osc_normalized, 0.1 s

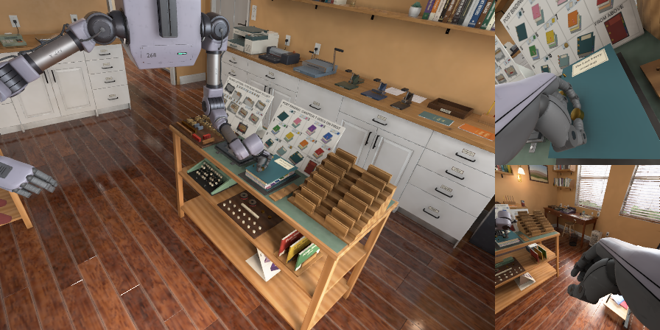R 420 -479 307, -19 49 -85, 81 57 15, 14, tips 15 32 125, 22 62 125, 5 61 126, -11 40 66, -27 37 60. L 320 359 51, 0 0 -100, 52 -85 0, 7, tips 15 -29 108, 22 -60 110, 5 -44 67, -11 -40 59, -27 -37 54. Base. Camera 1247 -357 867, -68 46 -56, 51 86 8

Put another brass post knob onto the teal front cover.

[0.000, 0.000, 0.000, 0.000, 0.000, 0.000, 0.71, 0.000, 0.000, 0.000, 0.000, 0.000, 0.000, 0.000, 0.000, 0.000, 0.000, 0.000, 0.000, 0.000, 0.000, 0.000, 0.000, 0.000, 0.032, 0.000, 0.000, 0.000, 1.00, 0.000, 0.000, 0.000, 0.000, 0.000, 0.000, 0.000, 0.000, 0.000, 0.000, 0.000, 0.000, 0.000, 0.000, 0.000, 0.000, 0.000, 0.000]
